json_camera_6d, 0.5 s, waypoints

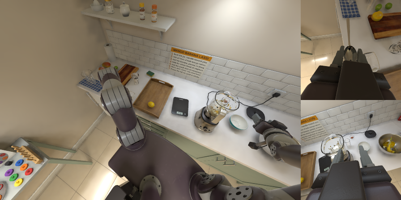R 566 101 507, 50 -34 80, 82 48 -32, 51. L -354 -68 938, -47 -3 88, 73 -57 37, 41. Base. Head 35 56. Camera 1861, 0 -56 -83
{"right": {"position": [0.566, 0.101, 0.507], "rotation": [0.271, -0.812, -0.517, 0.821, 0.475, -0.317], "gripper": 0.051}, "left": {"position": [-0.354, -0.068, 0.938], "rotation": [-0.494, -0.819, -0.291, 0.729, -0.573, 0.375], "gripper": 0.041}, "base": [0.000, 0.000, 0.000], "head": [0.608, 0.976]}

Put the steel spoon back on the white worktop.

{"right": {"position": [0.567, 0.100, 0.508], "rotation": [0.272, -0.812, -0.516, 0.821, 0.476, -0.317], "gripper": 0.051}, "left": {"position": [-0.354, -0.068, 0.939], "rotation": [-0.493, -0.819, -0.293, 0.729, -0.573, 0.375], "gripper": 0.036}, "base": [0.002, -0.012, -0.276], "head": [0.609, 0.974]}
